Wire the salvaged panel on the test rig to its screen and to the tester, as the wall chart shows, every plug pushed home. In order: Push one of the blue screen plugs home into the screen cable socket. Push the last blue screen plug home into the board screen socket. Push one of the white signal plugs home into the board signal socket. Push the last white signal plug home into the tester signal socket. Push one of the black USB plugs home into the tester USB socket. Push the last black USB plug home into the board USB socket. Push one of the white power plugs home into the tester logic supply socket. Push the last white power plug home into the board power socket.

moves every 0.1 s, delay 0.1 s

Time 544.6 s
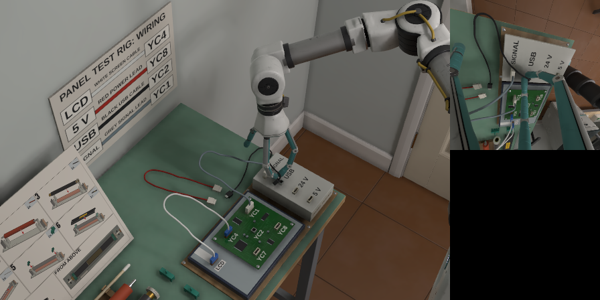C551 R529841503512597479553476419084t500368681i506503700m495501699e606747530

Rm500502500
Ri494497496m500503500
Rm509499494
Rm512497493
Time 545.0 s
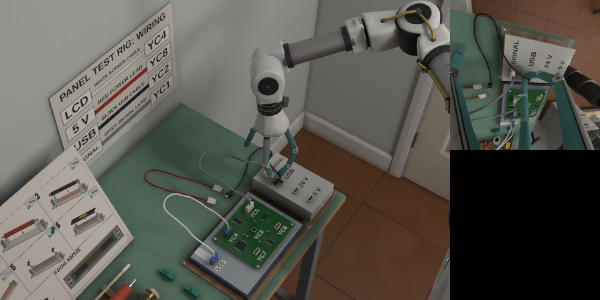C551 R529841503512597479553476419082t500368681i504502698m494502699e606747530

Rm511497493
Rm505498498
Rm503499500
Rm502500501
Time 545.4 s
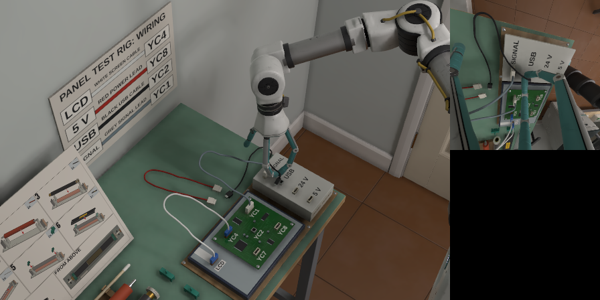C551 R529841503512597479553476419081t500368681i506501698m497500696e605747531

hold
hold
hold
R500495497503500502500
